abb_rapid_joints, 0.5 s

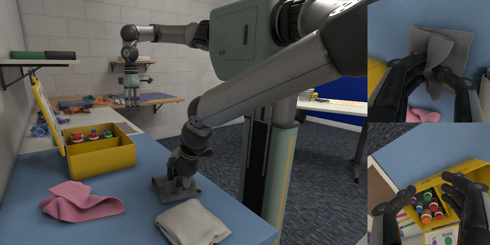R joints 116 74 -120 127 -82 3 71, 394 -367 216, 0 1 -100, 33 94 1, 45, tips 0 -32 145, 23 30 147, 0 30 147, -23 31 147. L joints 75 43 -115 113 -34 -5 54, 384 51 44, -6 -52 -85, 9 85 -53, 7, tips 0 14 142, 23 -4 145, 0 -10 147, -23 -4 145. Torso joints 771. Base. Camera 676 580 412, -49 -83 -28, -86 51 1
T_ROB_R: MoveAbsJ [115.9,73.9,-119.8,126.8,-81.5,2.8,70.7], vmax, fine, tool0;
T_ROB_R: g_MoveTo 44.6;
T_ROB_R: Set_thumb [0.0,-32.2,144.8];
T_ROB_R: Set_index [23.0,30.5,146.7];
T_ROB_R: Set_middle [0.0,30.1,146.8];
T_ROB_R: Set_ring [-23.0,30.5,147.0];
T_ROB_L: MoveAbsJ [75.4,43.1,-115.1,113.2,-33.5,-5.4,53.6], vmax, fine, tool0;
T_ROB_L: g_MoveTo 6.6;
T_ROB_L: Set_thumb [0.0,14.5,142.5];
T_ROB_L: Set_index [23.0,-3.6,145.0];
T_ROB_L: Set_middle [0.0,-9.9,147.3];
T_ROB_L: Set_ring [-23.0,-3.5,144.6];
Set_torso [771.5];
Set_base [0.0,0.0,0.0];

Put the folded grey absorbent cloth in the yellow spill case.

T_ROB_R: g_MoveTo 45.4;
T_ROB_R: Set_thumb [0.0,-32.6,145.1];
T_ROB_R: Set_index [23.0,30.4,146.7];
T_ROB_R: Set_middle [0.0,31.0,146.5];
T_ROB_R: Set_ring [-23.0,30.0,147.0];
T_ROB_L: g_MoveTo 30.8;
T_ROB_L: Set_thumb [0.0,25.0,145.6];
T_ROB_L: Set_index [23.0,-23.6,147.0];
T_ROB_L: Set_middle [0.0,-23.6,146.6];
T_ROB_L: Set_ring [-23.0,-23.5,146.6];
Set_base [-0.1,-0.2,0.0];
